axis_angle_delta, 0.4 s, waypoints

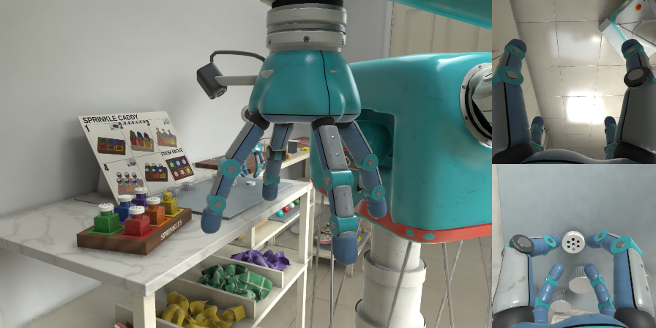R 138 -636 53, -1 1 -100, 96 27 0, 43, tips 0 -29 123, 28 0 123, 0 28 123, -28 0 123. L 393 372 240, 0 0 -100, 0 -100 0, 126, tips 0 73 123, 73 0 123, 0 -73 123, -73 0 123. Base. Camera 515 646 335, -27 -95 -18, -96 27 1

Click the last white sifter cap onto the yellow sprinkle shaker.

right position: -0.1 -0.1 -3.1; rotation: -0.57 -0.58 -0.58 0.1; gripper: 4.4; thumb: 0.0 0.0 0.0; index: 0.0 0.0 0.0; middle: 0.0 0.0 0.0; ring: 0.0 0.0 0.0
left position: 0.0 0.0 0.0
base: 0.0 0.0 0.0
